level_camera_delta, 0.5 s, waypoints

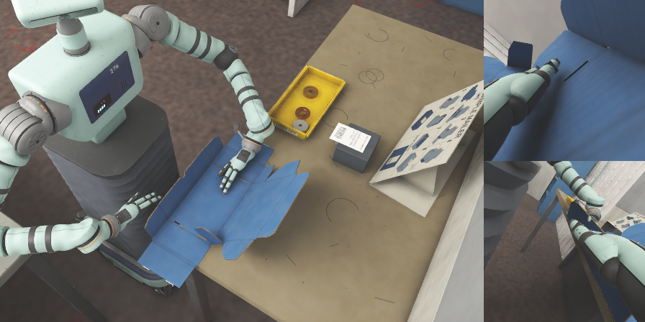R -312 1156 592, 13 93 36, 76 -32 57, 24, tips 47 87 62, 22 121 81, 3 128 87. L -24 1198 748, -21 95 -23, 41 30 86, 25, tips 46 -87 62, 22 -121 81, 4 -130 84. Base. Camera 2063, 0 83 56, 100 0 0

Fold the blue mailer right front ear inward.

R452495420482491519500t500500500m501501499 L499512504507501498485t500500500i499502502m500531522 B500500500
